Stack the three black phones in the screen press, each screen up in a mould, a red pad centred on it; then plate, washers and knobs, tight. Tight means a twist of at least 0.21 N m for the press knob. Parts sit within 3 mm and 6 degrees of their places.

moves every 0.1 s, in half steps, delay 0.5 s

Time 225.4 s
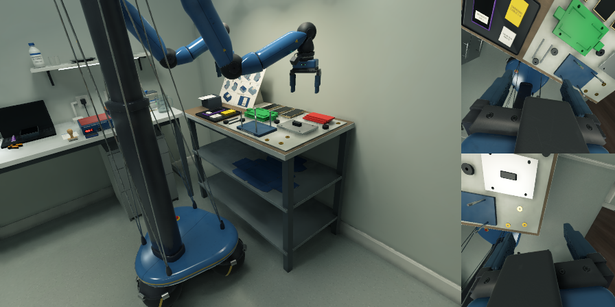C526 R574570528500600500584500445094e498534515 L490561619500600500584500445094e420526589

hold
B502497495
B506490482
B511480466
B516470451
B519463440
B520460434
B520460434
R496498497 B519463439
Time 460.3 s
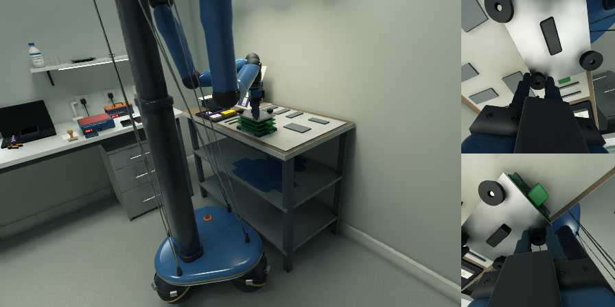C526 R522600554500600500497500400031e491554482 L524599593500600500400500508030e447552574

R498500498500536500500 L500504500500536500500
R498500498500514500500 L500504498500514500500
hold
hold
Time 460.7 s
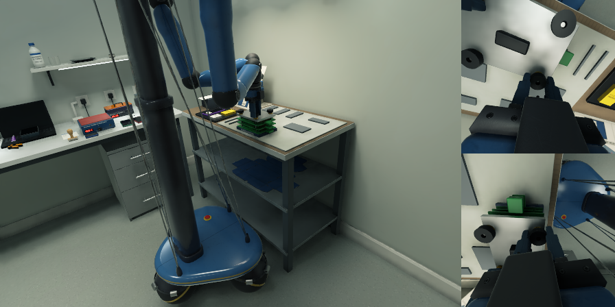C526 R522600554500600500427500432031e491554481 L524599593500600500435500576030e447552574

hold
R500500500
hold
hold
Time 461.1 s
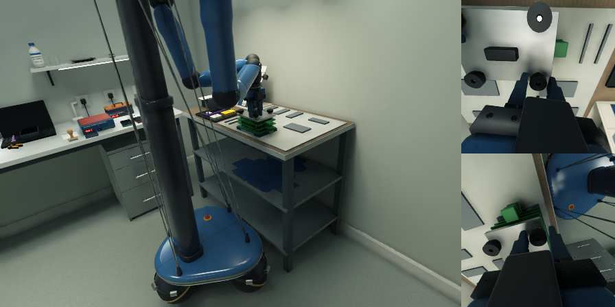C526 R522601554500600500412500452038e491554481 L524600592500600500456500590038e447552574

R500500500500454500500 L500500500500456500500
R500500500500410500500 L500500500500410500500
R500498500500394500500 L500500500500394500500
R500498502500394500500 L500500502500394500500
R500500502500394500500 L500502502500394500500
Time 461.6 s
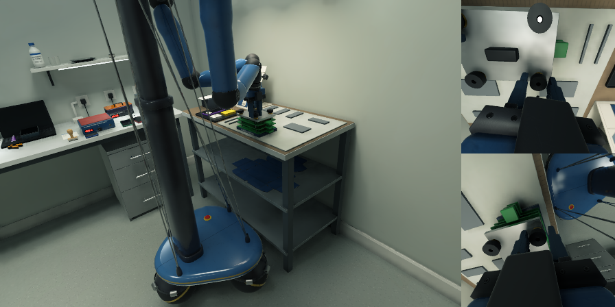C526 R521601554500600500412500452038e491554481 L524599592500600500456500590038e447552574

R500500500500392500500 L500502500500392500500
R500500500500392500500 L500500500500392500500
R500500500500394500500 L500500500500394500500
R500498500500392500500 L500500500500394500500
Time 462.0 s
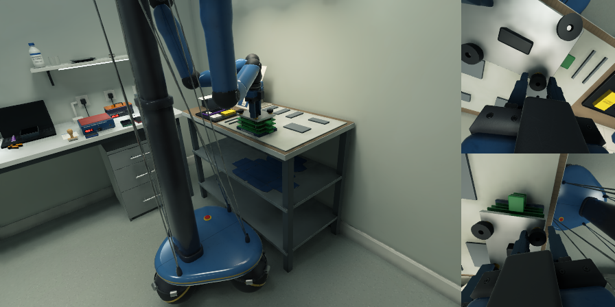C526 R521600554500600500449500414038e491554481 L524599592500600500417500555038e447552574

R500498502500392500500 L500502500500392500500
R500500502500394500500 L500502500500392500500
R500500500500394500500 L500502500500392500500
R500498500500392500500 L500500500500394500500
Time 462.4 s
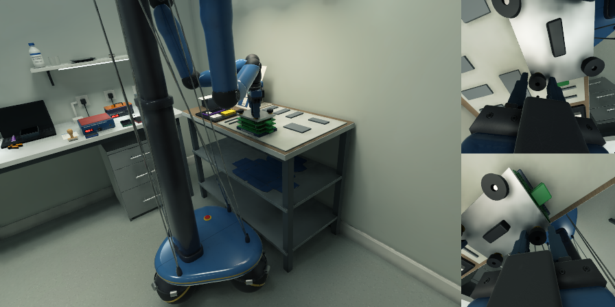C526 R522600554500600500528500404038e491554481 L524600593500600500403500478038e447552574

R500498500500392500500 L498500500500394500500
R500500500500394500500 L498500500500392500500
R500500500500394500482 L500500500500392500482
R500500500500392500500 L500502500500394500500
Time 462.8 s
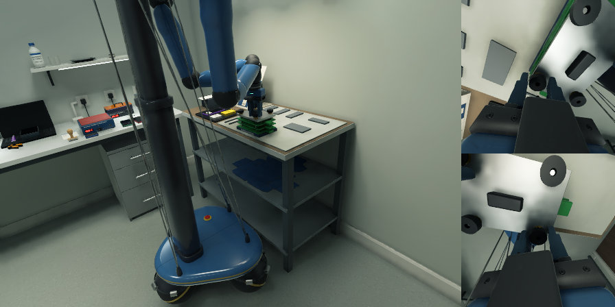C526 R521600554500600500589500454038e491554481 L524600593500600500449500414038e447552574

R500498500500406500500 L500502500500408500500
R500498500500482500500 L500500500500482500500
R498500500500562500500 L500498500500562500500
R498500500500598500500 L500498500500598500500
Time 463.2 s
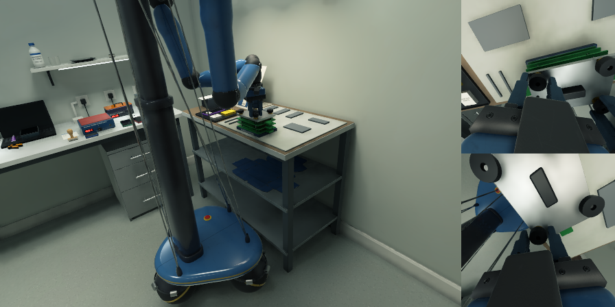C526 R522600554500600500594500533038e491554481 L524600593500600500528500404038e447552574

R500500500500606500500 L500498500500606500500
R500500500500606500500 L500498500500606500500
R500500500500606500500 L500498500500604500500
R500500500500606500500 L500498500500604500500
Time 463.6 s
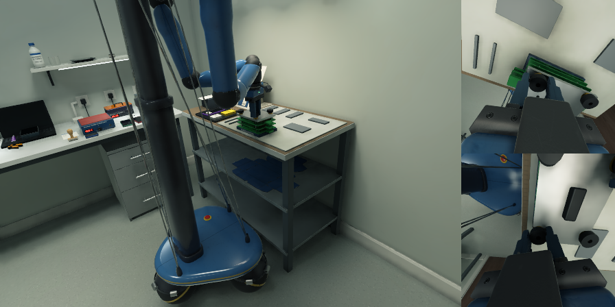C526 R522600554500600500565500576030e491554481 L524601593500600500572500431031e447552574

R500500500500604500500 L500498500500606500500
R500500500500604500500 L500498500500606500500
R500500500500606500500 L500498500500606500500
R500500500500606500500 L500498500500604500500
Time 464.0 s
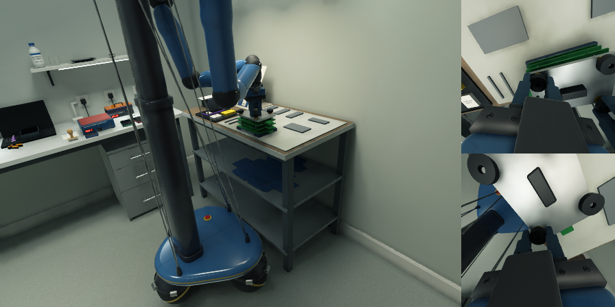C526 R521600554500600500600500510030e491554481 L524601593500600501504501400030e447552574

R500500500500606500500 L500498500500604500500
R500500500500606500500 L500498500500606500500
R500500500500604500500 L498498498500606500500
R500500500500604500500 L498498498500606500500
